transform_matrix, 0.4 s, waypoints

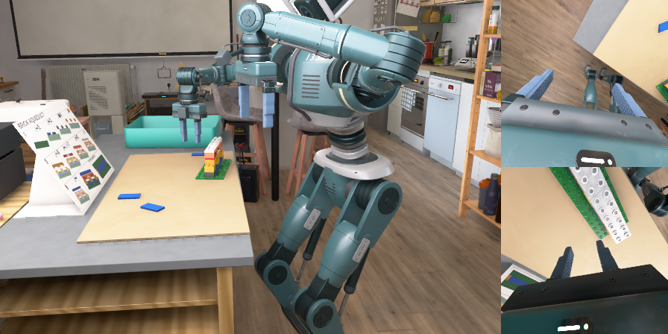R 382 -290 136, 0 1 -100, -60 80 0, 44. L 402 272 302, 1 -1 -100, 0 -100 1, 110. Base. Camera 826 1175 487, -40 -87 -29, -91 42 -2
right matrix: -0.800 -0.600 0.002 0.382 -0.600 0.800 0.006 -0.290 -0.005 0.004 -1.000 0.136; gripper: 0.044
left matrix: 1.000 0.001 0.006 0.402 0.001 -1.000 -0.007 0.272 0.006 0.007 -1.000 0.302; gripper: 0.110
base: 0.000 0.000 0.000

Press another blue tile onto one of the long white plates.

right matrix: -0.981 -0.196 0.004 0.492 -0.196 0.980 0.008 -0.230 -0.005 0.007 -1.000 0.116
